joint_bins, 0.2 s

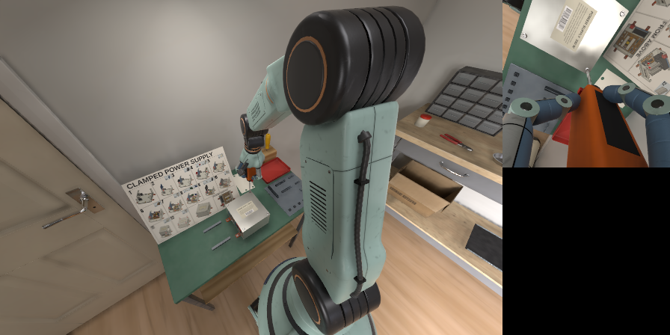R joints 14 15 118 3 40 -17, 415 -97 230, 5 0 -100, 100 1 5, 33, tips 0 -15 144, 26 14 145, -25 14 145. Torso joints 317. Base. Camera 35 165 769, 56 -39 -73, -57 -82 0

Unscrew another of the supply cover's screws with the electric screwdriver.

128 130 128 128 126 127 32 128 128 128 128 128 128 128 128 128 128 128 128 128
